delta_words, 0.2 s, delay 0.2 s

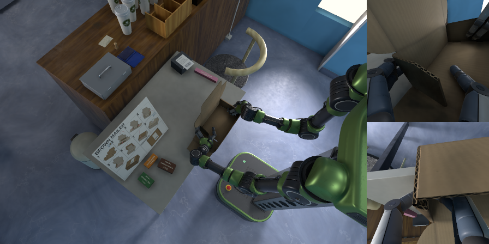R 370 1360 669, -41 87 29, -59 -1 -80, 3, tips 0 -10 142, 12 10 144, -12 10 144. L 196 1361 536, 3 16 99, 95 31 -8, 91, tips 0 54 146, 12 -54 147, -12 -53 147. Base. Camera 2170, 3 92 39, 100 -4 0

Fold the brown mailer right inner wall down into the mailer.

R left 3 near 2 tipaway 0 close 3t500527484i500486493m500481490 L up 13 near 32 tipnear 21 ccw 6 tipright 9 open 25t500520497i500497500m500497500 B500500500
